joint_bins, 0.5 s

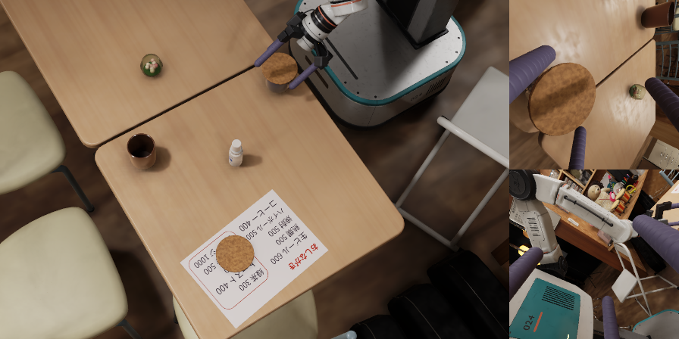R joints 144 74 36 125 27 -60 107, 447 -109 1129, -9 99 -7, 99 8 -14, 116. L joints 136 6 7 130 -6 46 -115, 601 200 809, 71 -5 -70, 70 -5 71, 116. Torso joints 657. Camera 1214 939 2398, -25 -31 -92, -85 53 5

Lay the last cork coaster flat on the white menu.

128 128 128 128 128 128 128 255 127 128 128 127 128 128 128 218 128
